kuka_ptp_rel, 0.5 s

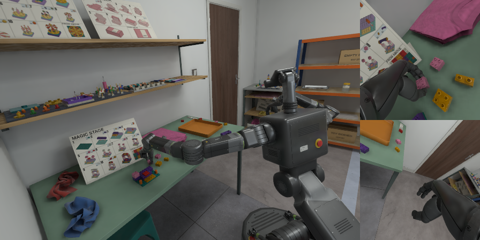R joints 65 69 -28 130 68 -96 47, 450 -300 133, 0 0 -100, 100 0 0, 44, tips 15 17 125, 24 76 125, 6 76 125, -10 40 66, -21 39 60. L joints 68 86 -57 59 101 -52 -20, 474 715 19, 0 0 -100, -98 -21 0, 26, tips 15 -24 124, 24 -65 126, 6 -66 125, -10 -40 62, -21 -40 56. Torso joints 155. Base. Camera -548 819 648, 89 -30 -34, -35 -93 -9

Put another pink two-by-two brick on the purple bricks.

R: PTP_REL {A1 -0.04, A2 0.08, A3 0.06, A4 0.06, A5 0.05, A6 0.04, A7 0.03}
R: GRIP(43.9)
L: PTP_REL {A1 -0.46, A2 9.04, A3 -0.12, A4 8.91, A5 -2.23, A6 -0.03, A7 12.42}
L: GRIP(11.4)
L: SET_ring({ring_x 0.2, ring_y -0.8, ring_z -3.8})
L: SET_little({little_x -0.9, little_y -0.3, little_z -2.7})
